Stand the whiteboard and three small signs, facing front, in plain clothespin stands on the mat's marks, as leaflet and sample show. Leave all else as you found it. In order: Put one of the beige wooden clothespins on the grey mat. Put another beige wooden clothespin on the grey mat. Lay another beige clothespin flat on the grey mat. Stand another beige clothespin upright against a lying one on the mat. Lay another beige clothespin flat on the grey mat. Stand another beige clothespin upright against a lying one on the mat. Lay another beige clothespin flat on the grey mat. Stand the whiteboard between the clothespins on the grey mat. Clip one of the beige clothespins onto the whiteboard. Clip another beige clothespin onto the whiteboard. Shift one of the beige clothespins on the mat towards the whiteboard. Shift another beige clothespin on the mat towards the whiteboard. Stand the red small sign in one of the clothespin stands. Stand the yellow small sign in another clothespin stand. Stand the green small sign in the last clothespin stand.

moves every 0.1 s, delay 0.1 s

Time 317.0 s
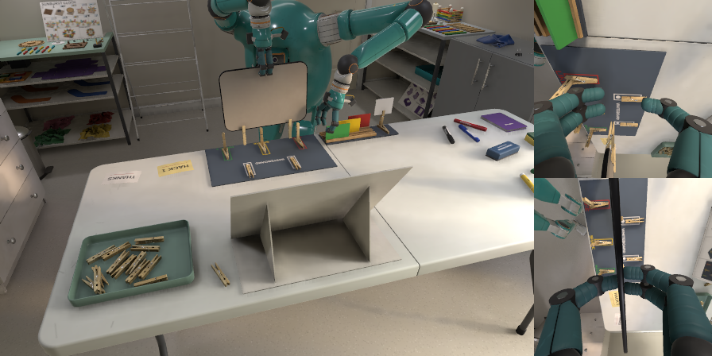C535 R496597532503600501523501403001t500489629i512507630m488507631e457552595 L549648542470595493523500403045t500531629i512469630m488470631e627558574

R499530499 L500507500
R500523500 L500505500
R501515501 L500503500
R500507501
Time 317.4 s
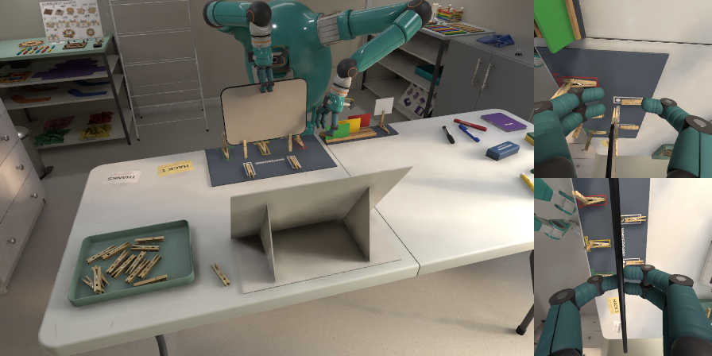C535 R496608532503600501523500403001t500489629i512507630m488507631e453557594 L549651542470595493523500403045t500531629i512469630m488470631e626559573

L500501500
hold
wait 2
R500500499
R500502499
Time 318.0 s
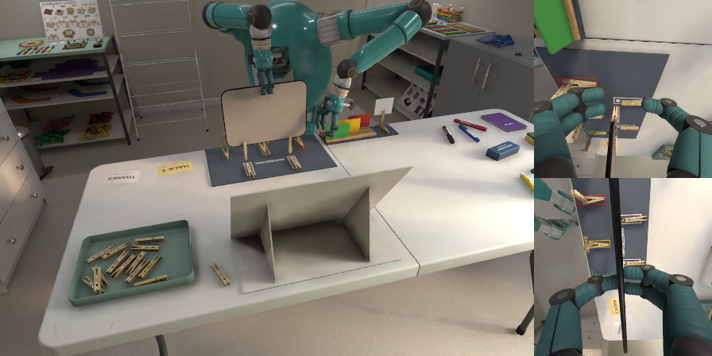C535 R496608532503600501523500403001t500489629i512507630m488507631e453557594 L549651542470595493523500403045t500531629i512469630m488470631e626559572

R501503499
R501504499
R500504499
R500505499
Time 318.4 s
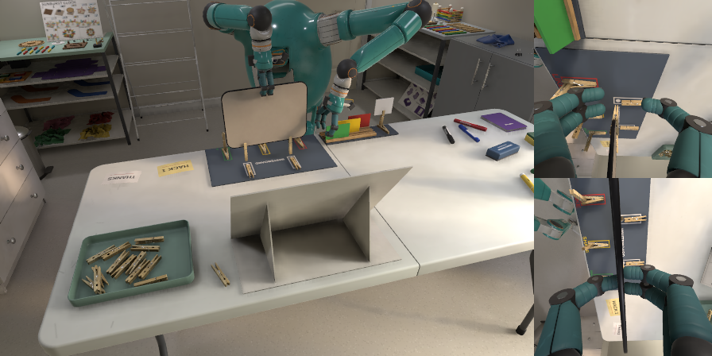C535 R496610532503600501523500403001t500489629i512507630m488507631e454558594 L549651542470595493523500403045t500531629i512469630m488470631e626559572

R500505500
R500505501
R500505500
R500505500
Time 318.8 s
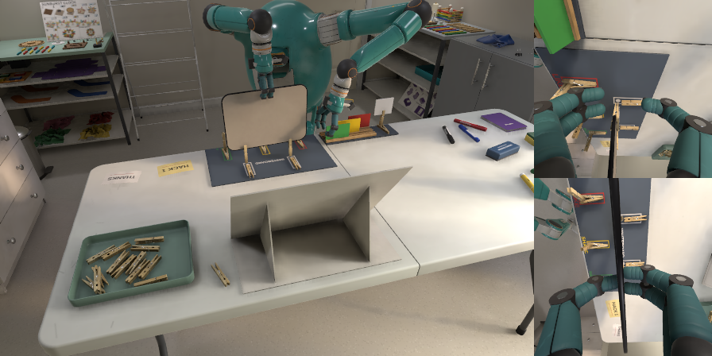C535 R496612532503600501523500403001t500489629i512507630m488507631e453559593 L549651542470595493523500403045t500531629i512469630m488470631e626559572

R500505500
R500504500
R500500500
hold
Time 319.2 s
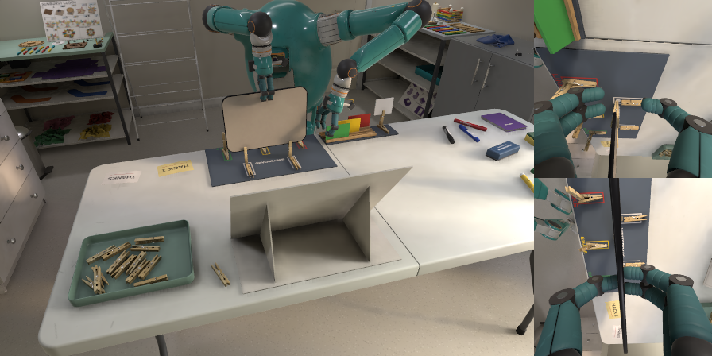C535 R496613532503600501523500403001t500489629i512507630m488507631e453560593 L549651543470595493523500403045t500531629i512469630m488470631e626559572

hold
hold
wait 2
R499500504498500500500 L497502489499502499500t500495500i500504500m500504500
R497500509495500499500 L493505477498506498500t500494500i500511500m500505500
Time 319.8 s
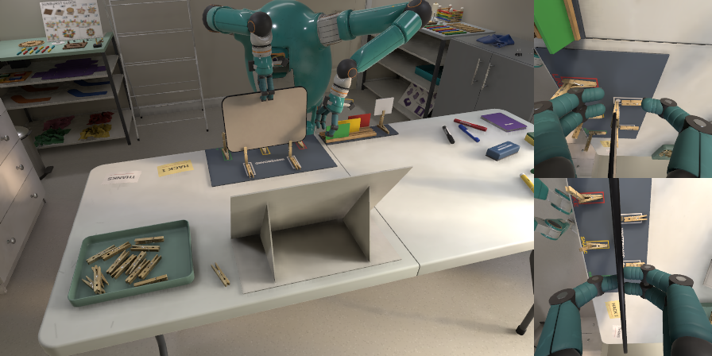C535 R496613532503600500523499403001t500489629i512507630m488507631e451559593 L548651541470595493522499402043t500530629i512470630m488470631e625559571

R495500514493500498500 L488508467497516496500i500510500m500505500
R495501517493500498500 L484509462494525493500t500497500i500505500m500505500
R496502518492500498500 L477509464493530492500t500498500i500503500m500505500
R496503518492500498500 L469509469494531492500t500498500m500505500e456502466
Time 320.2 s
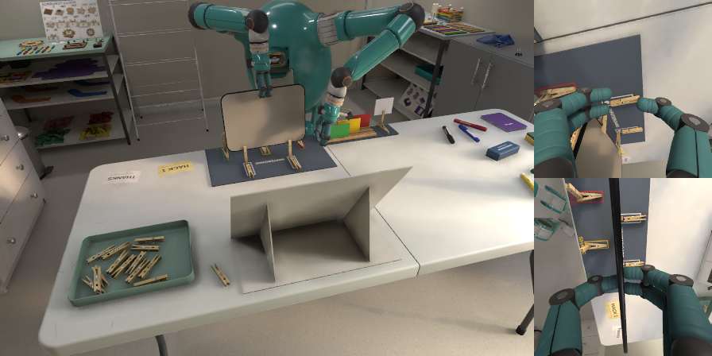C535 R495613539506599488523487404001t500489629i512507630m488507631e436557597 L541655526477597495488492401030t500525629i512479630m488477631e612560558

R495504518493500498500 L462508478494531492500t500497500i500501500m500503500
R495504518492500498500 L457506485494531492500t500501500m500501500
R495505518492500498500 L456506490496531493500t500497499i500503499m500503499
R496505517492500498500 L455505491497532493500t500498500i500500501m500501500
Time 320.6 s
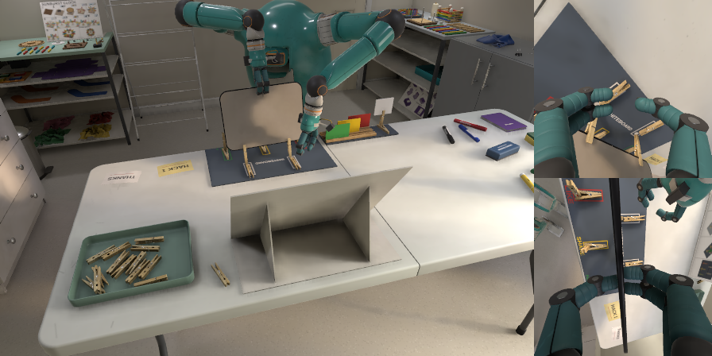C535 R493614546509597476522475406001t500489629i512507630m488507631e425555602 L524658518486599497444490418027t500524629i512480630m488480631e591562546

R496506517492500498500 L455506491497532493500t500497499i500502499m500502499
R496506516493500498500 L455506491498531493500t500499500i500499500m500499500
R497505513495500499500 L454506491499532493500i500499500e446511492
R498504508496500499500 L455506492499530494500
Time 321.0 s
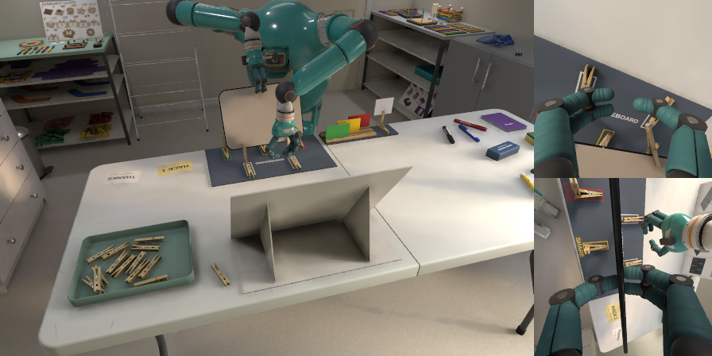C535 R491616553512593466522464409001t500489629i512507630m488507631e417555606 L505661514496600500411496454024t500521629i512481630m488481630e568568540

R499503504 L455506491499523496500
L457507492500514498500
R500501499 L463512493500506499500
L472516494
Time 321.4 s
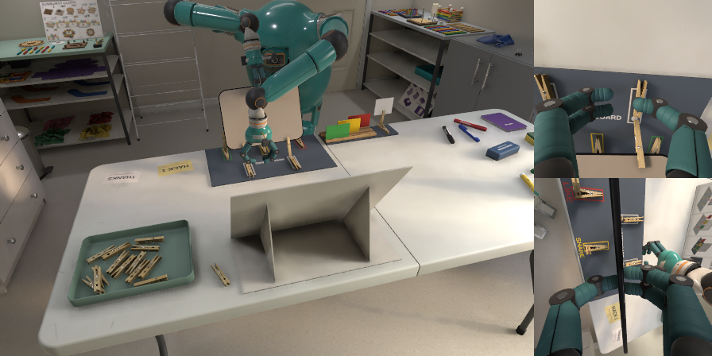C535 R491617555512593464521462410001t500489629i512507630m488507631e416555607 L486665511500600501403500477024t500521629i512480630m488480630e547576540

L483516496
L493513499
L498507499
hold
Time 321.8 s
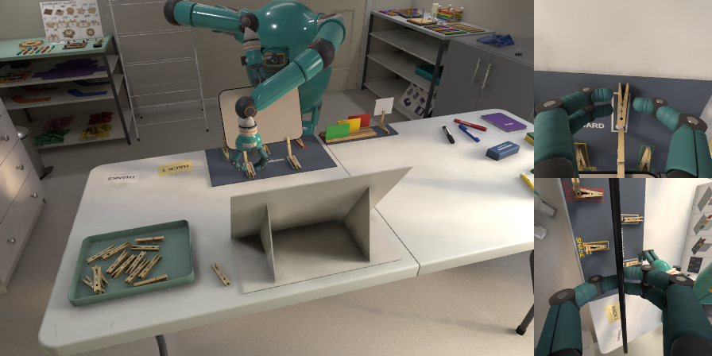C535 R491617554512593464521463410001t500489629i512507630m488507631e416555607 L482670510500600500403500477024t500521629i512480630m488480630e542580542

hold
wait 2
L500501499500501500500
L500503498
L501505498
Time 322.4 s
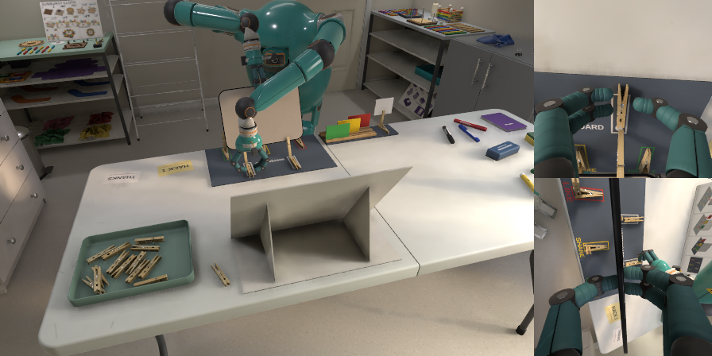C535 R491617554512593464521463410001t500489629i512507630m488507631e416555607 L482670509500600500403500477024t500521629i512480630m488480630e541581542

L501506498500501500500
L500506499
L499505499
L500505499
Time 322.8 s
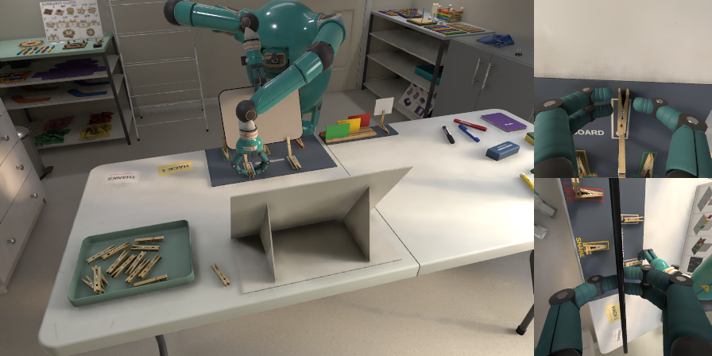C535 R491617554512593464521463410001t500489629i512507630m488507631e416555607 L482673509500600500402500478024t500521629i512480630m488480630e541583542

L500506500
L500506500
L500506500
L500506500
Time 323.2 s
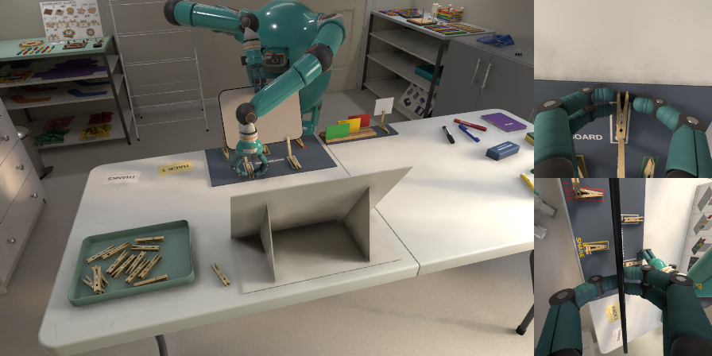C535 R491617554512593464521463410001t500489629i512507630m488507631e416555607 L482675509500600500402500478024t500521629i512480630m488480630e540585542

L500506500
R500500500 L500500500
Lt500500501m500500501
Rt500517487i500486490m500484489
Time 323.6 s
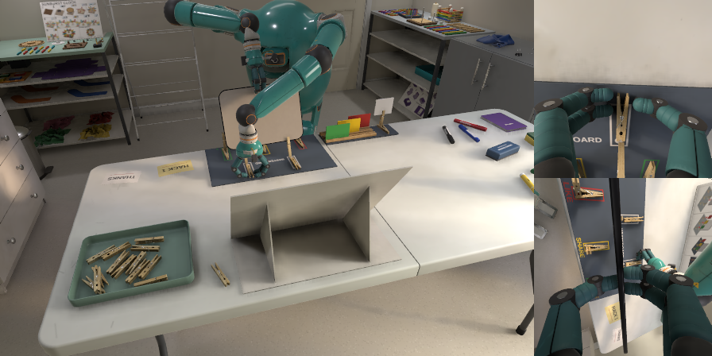C535 R491617555512593465521463410001t500489629i512507630m488507631e416555607 L482676509500600500402500478024t500521629i512480630m488480630e540585542

R500500499
hold
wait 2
Lt500495500i500505500m500505500
hold
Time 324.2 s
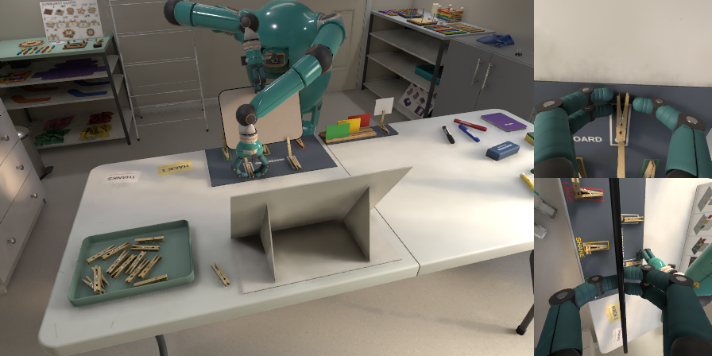C535 R491617554512593464521463410001t500489629i512507630m488507631e416555607 L482675509500600500402500478022t500520630i512481630m488481630e540585542

Li500505500m500505500
Lt500497500i500505500m500505500
Lt500497500i500505500m500505500
Lt500497500i500505500m500505500
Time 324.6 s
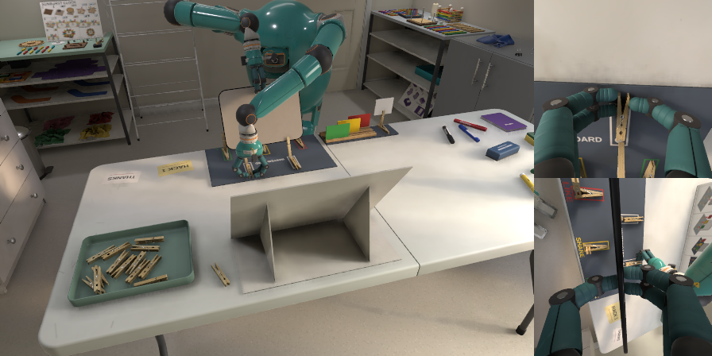C535 R491617554512593464521463410001t500489629i512507630m488507631e416555607 L482675509500600500402500478012t500516630i512487631m488487631e540585542

Lt500501500i500500499m500500499
Lt500499498i500501499m500501499
Lt500496497i500503498m500503498
Lt500495497i500504498m500504498
Lt500495498i500505498m500505498
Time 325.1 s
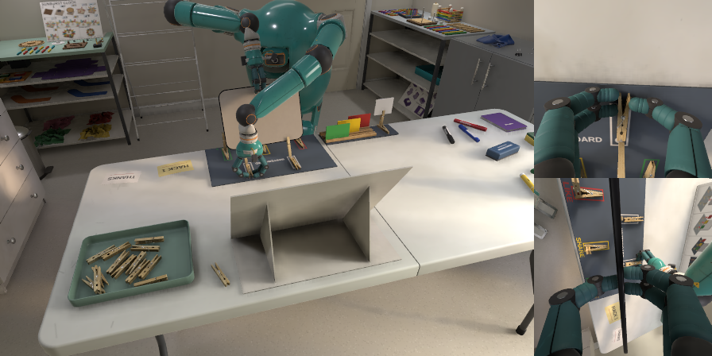C535 R491617554512593465521463410001t500489629i512507630m488507631e416555607 L482676509500600500402500478011t500515629i512487630m488487630e540585542

hold
Lt500495498
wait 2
L500500501t500493497i500506498m500506498
L499500503500499501500t500488493i500511495m500510495
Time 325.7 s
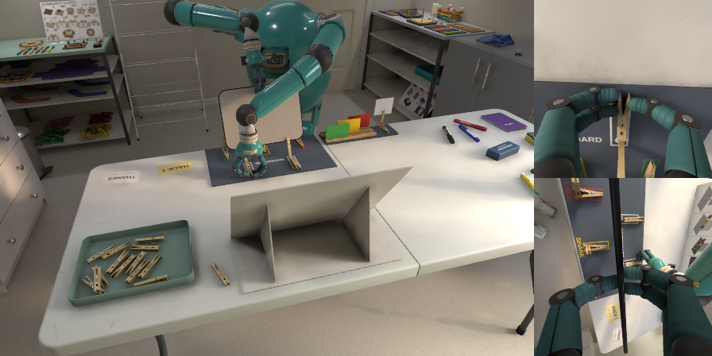C535 R491617554512593464521463410001t500489629i512507630m488507631e416555607 L482676509500600500402500478010t500515629i512488630m488488630e540585542

L499500504t500483488i500515491m500515491
L499499503500499500500
L500499501t500483490i500512493m500515492
Lt500487492i500509495m500513493
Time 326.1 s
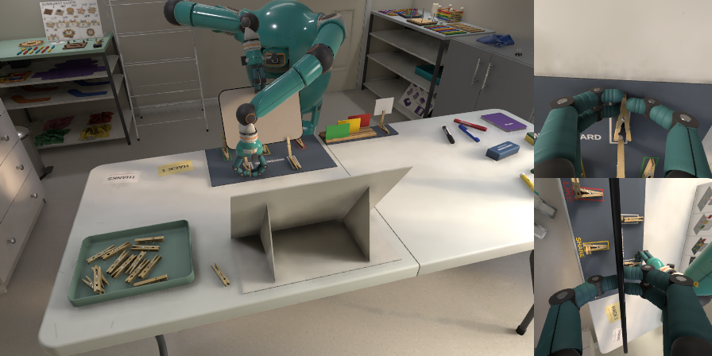C535 R491617554512593464521463410001t500489629i512507630m488507631e416555607 L481675510500600500403500477004t500512628i512492629m488490629e541584542

Lt500489494i500508497m500511495
Li500508496m500512494
Lt500489493
hold
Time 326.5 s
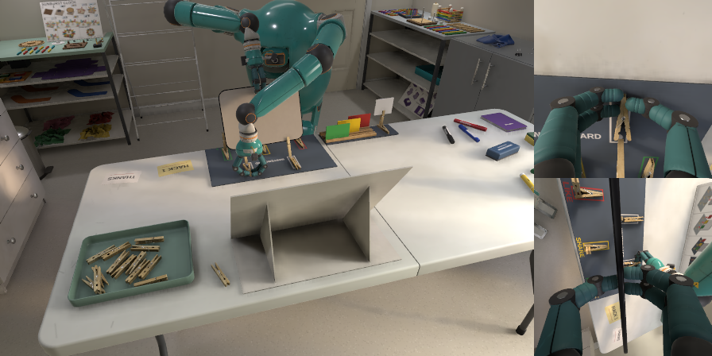C535 R491617554512593464521463410001t500489629i512507630m488507631e416555607 L481675510500600500403500477004t500512629i512492630m488490630e541584542

hold
L500501502
L500501504500501500500
L499500507
L498500508
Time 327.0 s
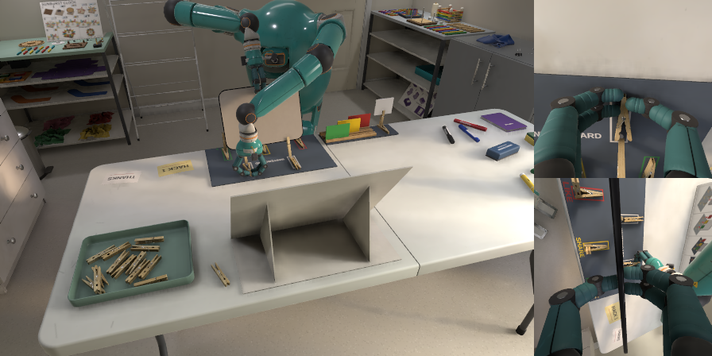C535 R491617554512593464521463410001t500489629i512507630m488507631e416555607 L481676512500600500403500478004t500512629i512492630m488490630e541584542

L498500508
L498500507
L499500505
L499500503
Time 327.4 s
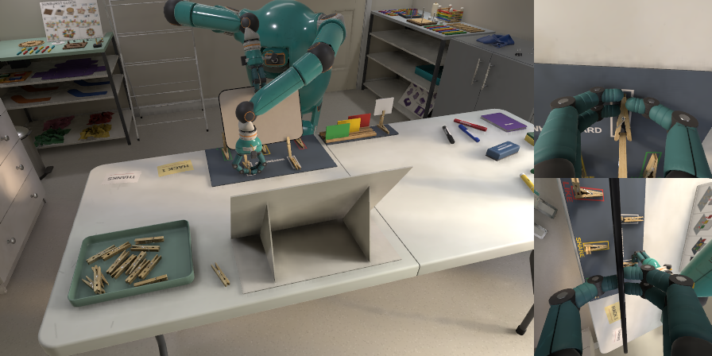C535 R491617554512593464521463410001t500489629i512507630m488507631e416555607 L481675515500600500403500478004t500512629i512492630m488490630e542583542

hold
Lt500491495i500506497m500509495
Lt500497498i500502499m500503498
Lt500501500i500499500m500499500
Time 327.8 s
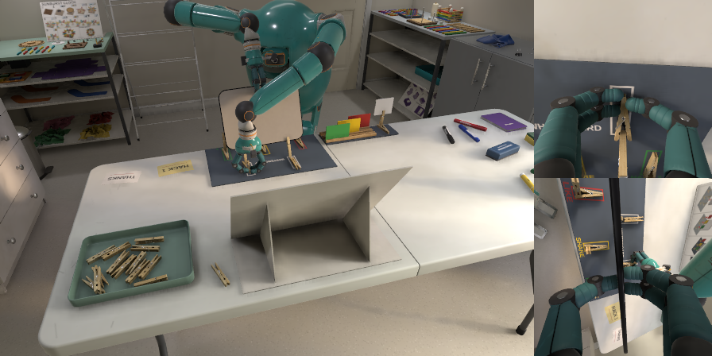C535 R491617554512593465521463410001t500489629i512507630m488507631e416555607 L481675515500600500403500478004t500512629i512492630m488490630e542583542

Lt500502500i500498500m500498500
Lt500503500i500497500m500497500
Lt500504500i500496500m500496500
Lt500508500i500490500m500492500
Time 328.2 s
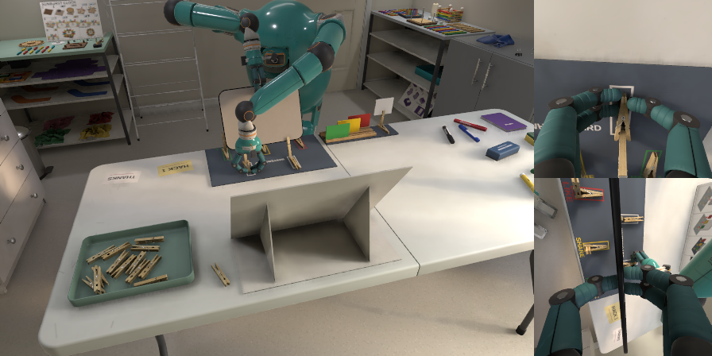C535 R491617554512593465521463410001t500489629i512507630m488507631e416555607 L480675515500600500403500478009t500515629i512490630m488487630e542583542

Lt500506500
hold
hold
hold
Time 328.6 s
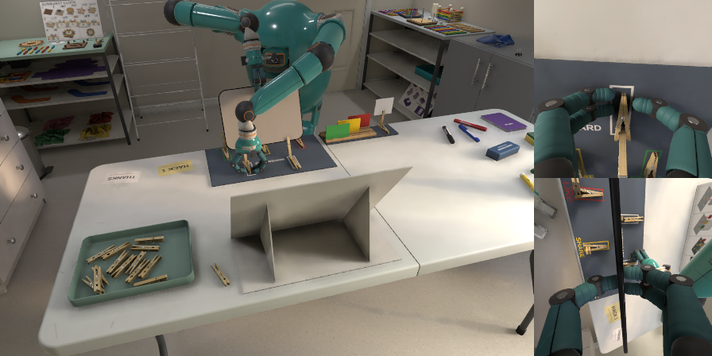C535 R491617554512593464521463410001t500489629i512507630m488507631e416555607 L480675515500600500403500478024t500521629i512481630m488480630e542583542

hold
hold
hold
hold
hold
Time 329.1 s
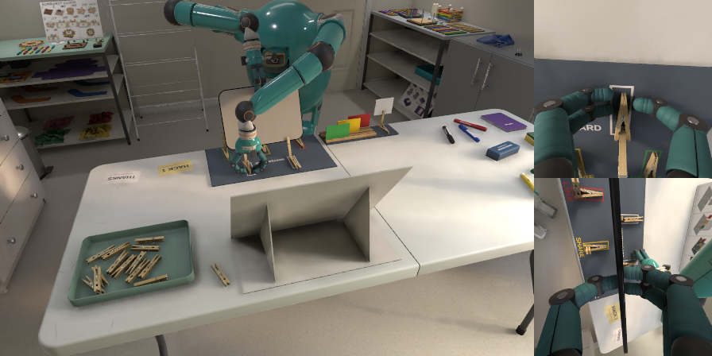C535 R491617554512593465521463410001t500489629i512507630m488507631e416555607 L480675515500600500403500478024t500522629i512480630m488480630e542583542

hold
L501490498
L504479497
L515475497
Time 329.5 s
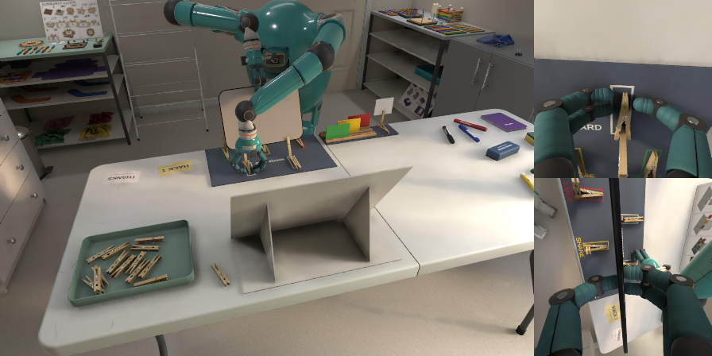C535 R491617554512593465521463410001t500489629i512507630m488507631e416555607 L481672515500600500402500478024t500522629i512480630m488480630e543580541

L528479499
L537487502
L541496505
L542500506
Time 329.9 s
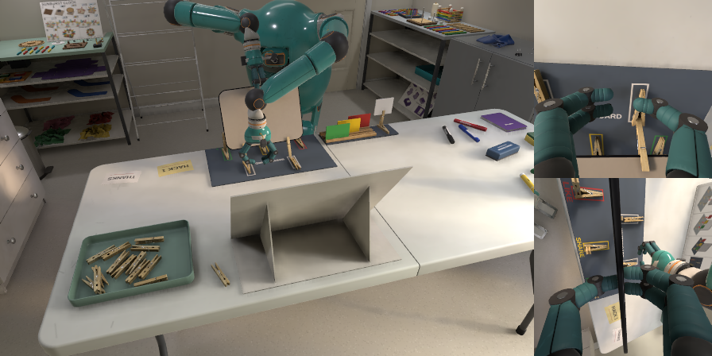C535 R491617554512593464521463410001t500489629i512507630m488507631e416555607 L491665515500600500403499478024t500522629i512480630m488480630e554574539

L542500506500500499500
L543500506e536488503
L541501505
L536504505
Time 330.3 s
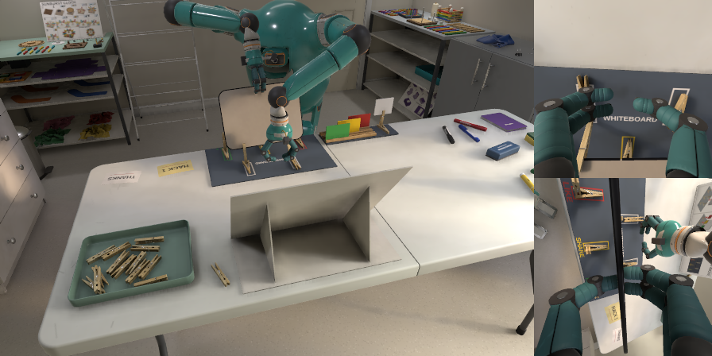C535 R491617554512593464521463410001t500489629i512507630m488507631e416555607 L512665518500600499403500478024t500522629i512480630m488480630e574568540

L531509504501499499500
L518511502
L507512501
L502508501
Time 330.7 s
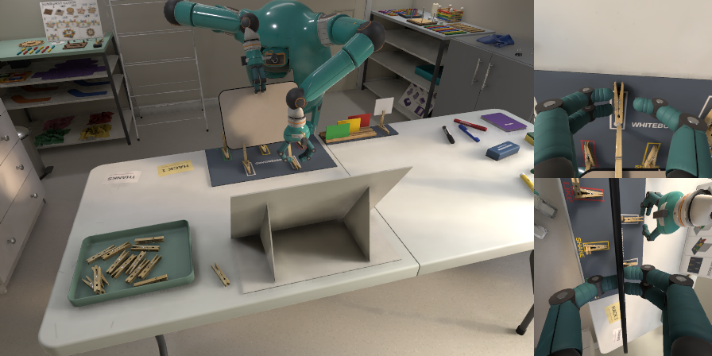C535 R491617554512593465521463410001t500489629i512507630m488507631e416555607 L523669519500600500403500477024t500522629i512480630m488480630e581569541

hold
hold
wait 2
L500501499
L501503499500499501500
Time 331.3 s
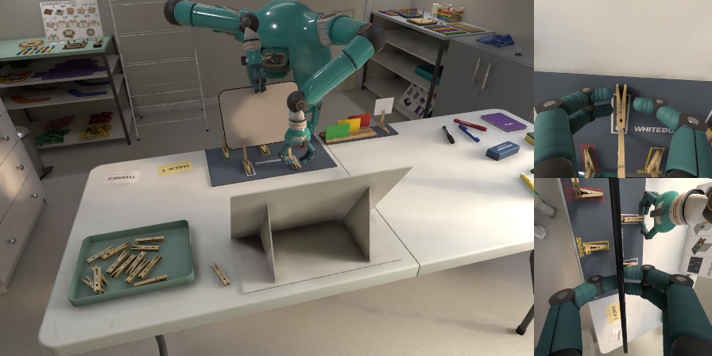C535 R491617554512593464521463410001t500489629i512507630m488507631e416555607 L523670519501600500403501477024t500522629i512480630m488480630e580570541

L502504499500498501500
L502504498500498501500
L501505498500498500500
L501506499
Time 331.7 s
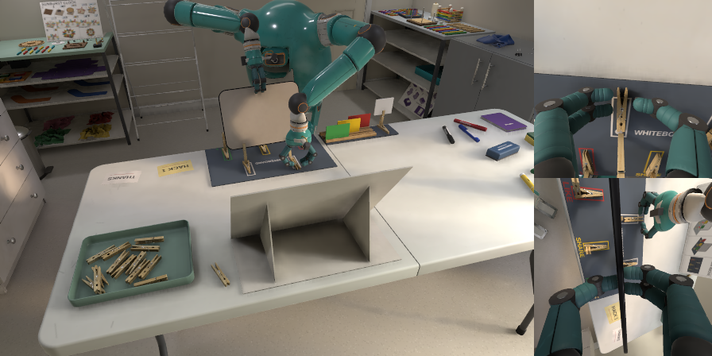C535 R491617554512593465521463410001t500489629i512507630m488507631e416555607 L524672519499600500403500474024t500522629i512480630m488480630e581570541

L500506500
L500505500
L500505500
L500506500
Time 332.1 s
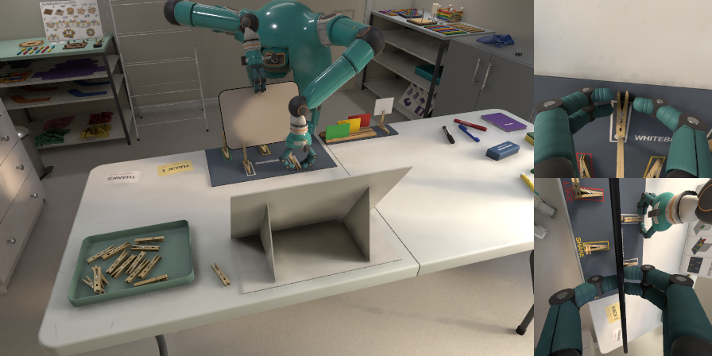C535 R491617554512593465521463410001t500489629i512507630m488507631e416555607 L524674519500600500404500474024t500522629i512480630m488480630e580572541

L500506500
L500506500
L500500500i500500501
Li500500501m500500501
hold
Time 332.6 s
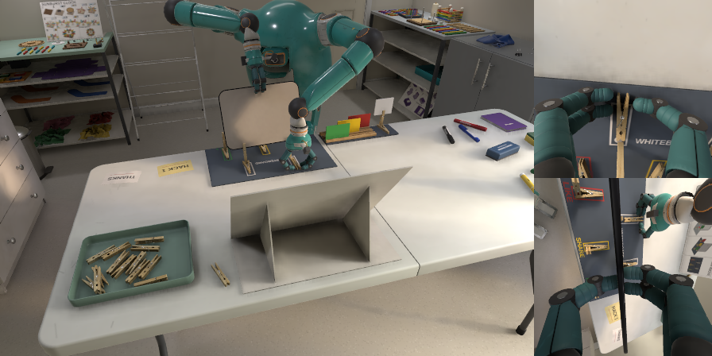C535 R491617554512593465521463410001t500489629i512507630m488507631e416555607 L524676519500600500404500474025t500522629i512480630m488480630e580573541

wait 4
L500500500t500496500i500504500m500504500
Lt500495500i500505500m500505500
Li500505500m500505500
Lt500497500i500505500m500505500
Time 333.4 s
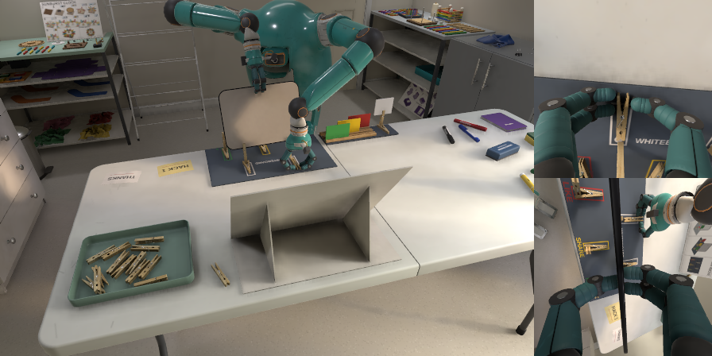C535 R491617554512593465521463410001t500489629i512507630m488507631e416555607 L524675519500600500404500474016t500517629i512484630m488484630e580573541

Lt500497500i500505500m500505500
Lt500497500i500505500m500505500
Lt500501500i500501500m500501500
Lt500499499i500501499m500501499
Lt500496497i500503498m500503498
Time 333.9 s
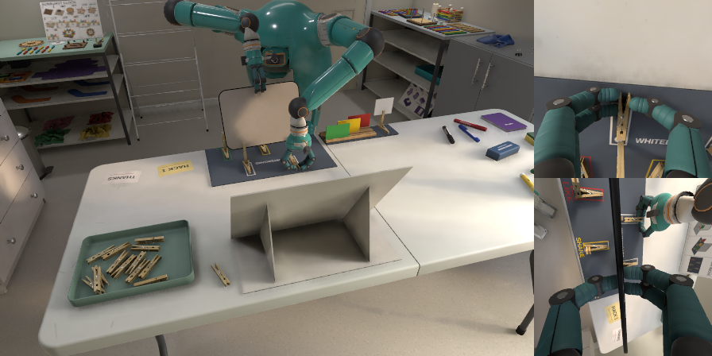C535 R491617554512593464521463410001t500489629i512507630m488507631e416555607 L524675519500600500404500474012t500517630i512488631m488487631e580573541

Lt500495497i500504498
hold
Lt500495498i500505498m500505498
hold
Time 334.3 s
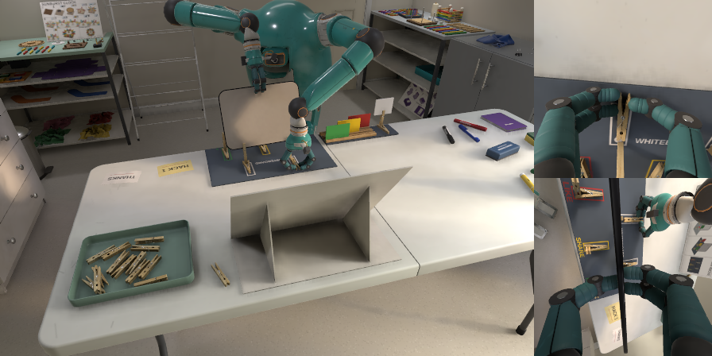C535 R491617554512593464521463410001t500489629i512507630m488507631e416555607 L524675519500600500404500474010t500515628i512488630m488488630e580573541

hold
L498500502499502500500t500490495i500508496m500508496
L497499504499504500500t500484491i500513493m500513493
L498499503500503500500t500482489i500515491m500515491
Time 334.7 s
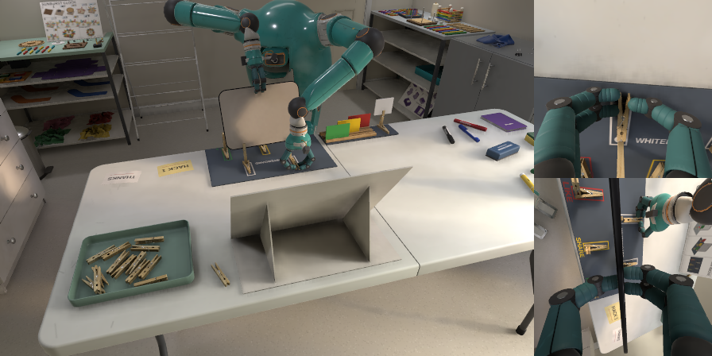C535 R491617554512593465521463410001t500489629i512507630m488507631e416555607 L523675520500600499403500477006t500513628i512490630m488489630e580572541

Lt500483489i500514492m500516491
Lt500485490i500512494m500515492
Lt500488493i500509496m500512494
Lt500489493
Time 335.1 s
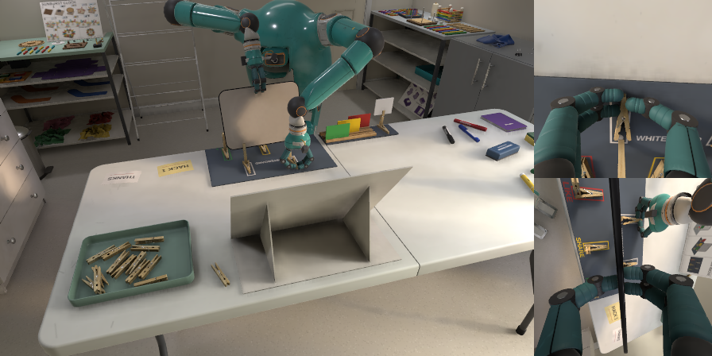C535 R491617554512593465521463410001t500489629i512507630m488507631e416555607 L523675520500600500403500477004t500512629i512492630m488490630e580572541

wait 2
L500501502
Rm500485490 L499501504500501500500
L499501507
L498500508
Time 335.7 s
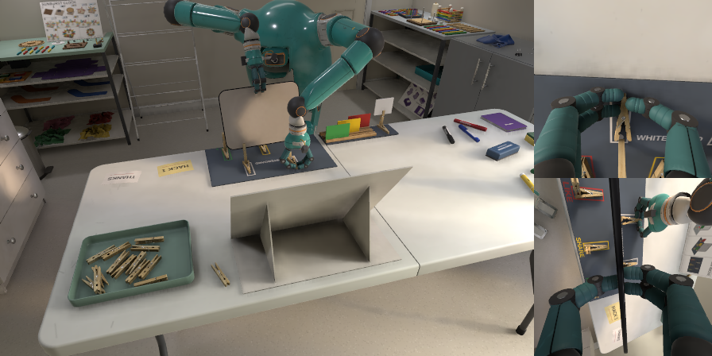C535 R491617554512593465521463410001t500489629i512507630m488507631e416555607 L523675521500600500402500478004t500512629i512492630m488490630e580572541

L498500508
L498500507
L499500505
L499500503
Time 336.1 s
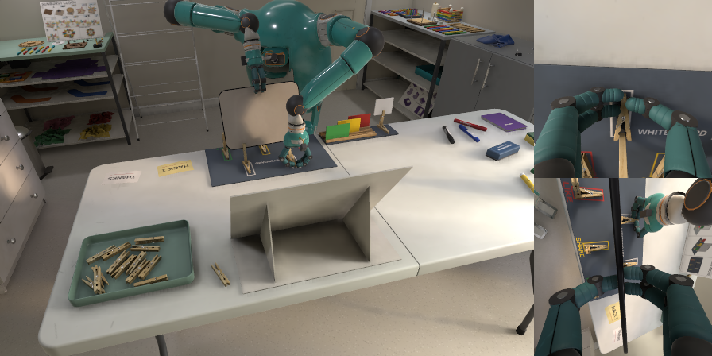C535 R491617554512593465521463410001t500489629i512507630m488507631e416555607 L522675524500600500402500478004t500512629i512493630m488490630e580572541

hold
Lt500491494i500506496m500509495
Lt500497499i500502499m500503499
Lt500501500i500499500m500499500
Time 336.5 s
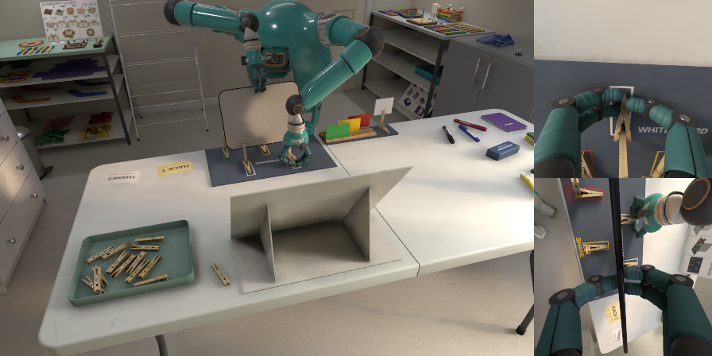C535 R491617554512593465521463410001t500489629i512507630m488507631e416555607 L522675525500600500402500478004t500512629i512493630m488490630e580572541

Lt500502500i500498500m500498500
Lt500503500i500497500m500497500
Lt500504500i500496500m500496500
Lt500508500i500490500m500491500
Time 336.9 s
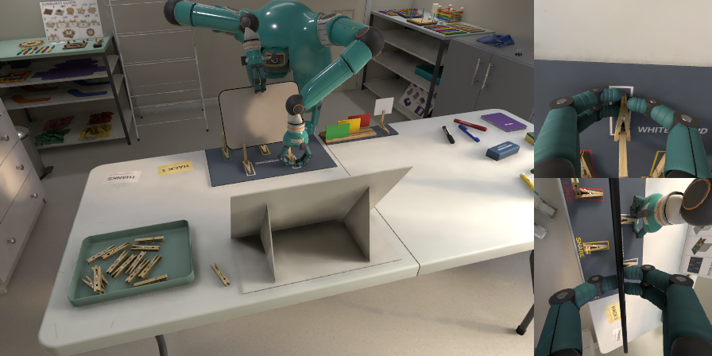C535 R491617554512593465521463410001t500489629i512507630m488507631e416555607 L522675525500600500402500478009t500515629i512490630m488488630e580572541

Lt500506500m500493500
hold
hold
hold
